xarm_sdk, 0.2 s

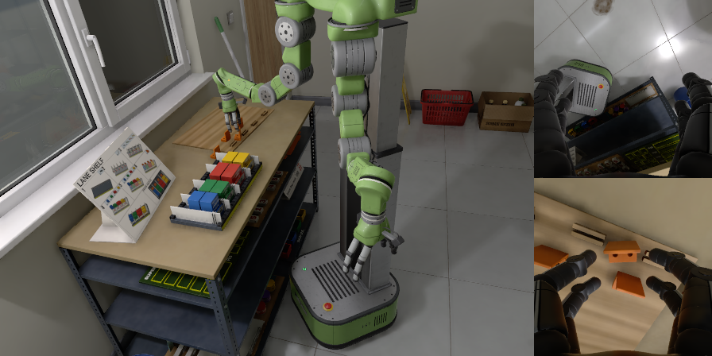R 276 -586 81, -7 4 -100, 41 91 0, 57, tips 18 -37 147, 18 37 146, -18 36 146, -18 -36 147. L 212 527 144, 0 0 -100, 97 26 0, 126, tips 18 74 147, 18 -74 147, -18 -74 147, -18 74 147. Base. Camera 667 1171 957, -24 -79 -56, -93 35 -10
right.set_servo_cartesian([275.7, -585.5, 81.4, 179.8, -4.8, 156.1])
right.set_gripper_position(387)
right.move_thumb(18.3, -36.7, 146.7)
right.move_index(18.4, 36.7, 146.4)
right.move_middle(-18.4, 36.2, 146.4)
right.move_ring(-18.4, -36.1, 146.9)
left.set_servo_cartesian([212.3, 527.3, 143.7, 179.9, 0.0, 105.1])
left.set_gripper_position(850)
left.move_thumb(18.4, 74.0, 146.6)
left.move_index(18.4, -74.1, 146.5)
left.move_middle(-18.4, -74.1, 146.5)
left.move_ring(-18.4, 74.1, 146.5)
base.move(0.0, 0.0, 0.0)

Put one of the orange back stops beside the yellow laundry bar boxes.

right.set_servo_cartesian([275.1, -586.3, 66.9, 180.3, -4.9, 156.5])
right.move_thumb(18.3, -36.2, 146.3)
right.move_index(18.4, 36.3, 146.5)
right.move_middle(-18.4, 36.0, 146.5)
right.move_ring(-18.4, -36.4, 146.9)
left.set_servo_cartesian([212.4, 527.1, 143.8, 179.8, 0.0, 105.1])
